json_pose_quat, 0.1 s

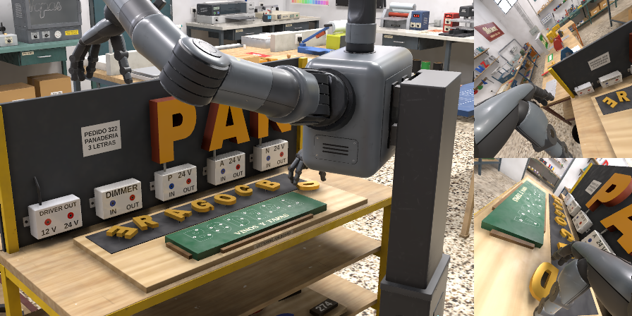R 385 -565 57, 1 1 -100, 69 72 2, 92, tips 17 -8 123, 29 101 125, 6 101 125, -13 41 67. L 533 275 541, 0 0 -100, -100 0 0, 96, tips 17 13 122, 29 -106 123, 6 -107 125, -18 -107 121. Camera -373 1340 793, 46 -84 -31, -88 -48 -1
{"right": {"position": [0.385, -0.565, 0.057], "rotation": [0.002, 0.374, 0.927, 0.008], "gripper": 0.092, "thumb": [0.017, -0.008, 0.123], "index": [0.029, 0.101, 0.125], "middle": [0.006, 0.101, 0.125], "ring": [-0.013, 0.041, 0.067]}, "left": {"position": [0.533, 0.275, 0.541], "rotation": [0.000, -0.707, 0.707, 0.000], "gripper": 0.096, "thumb": [0.017, 0.013, 0.122], "index": [0.029, -0.106, 0.123], "middle": [0.006, -0.107, 0.125], "ring": [-0.018, -0.107, 0.121]}}

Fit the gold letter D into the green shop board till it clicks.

{"right": {"position": [0.386, -0.565, 0.039], "rotation": [0.001, 0.376, 0.927, 0.003], "thumb": [0.017, -0.008, 0.124]}}
